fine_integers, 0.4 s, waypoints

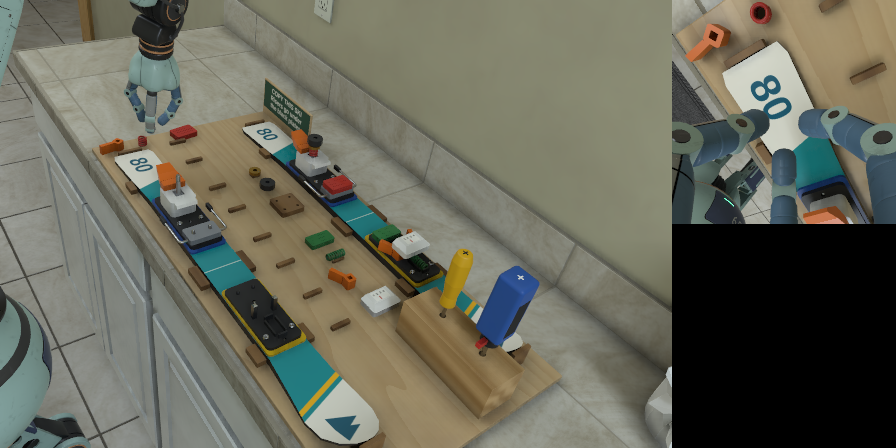R 381 253 121, -5 13 -99, 51 -85 -14, 24, tips 0 -20 146, 17 10 146, -18 10 146. Base. Camera -25 -763 750, 53 58 -62, 80 -59 13
38119,25328,12121,-28951,-7945,165,2411,0,-1997,14634,1718,999,14634,-1759,1020,14627,0,0,0

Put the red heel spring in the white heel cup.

39459,33551,7429,-27707,-12451,595,2407,0,-2010,14616,1776,987,14602,-1767,1035,14623,-5,-11,1
